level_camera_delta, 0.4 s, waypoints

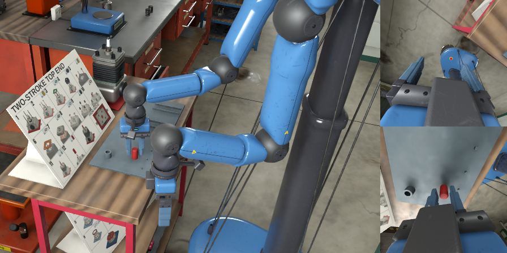R -111 935 1146, 0 100 0, 99 0 16, 31. L -3 835 799, 0 100 0, -13 0 99, 94. Base. Camera 1775, 5 58 81, 100 -8 0

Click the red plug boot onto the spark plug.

R500511500500500500469 L500500500 B500500500
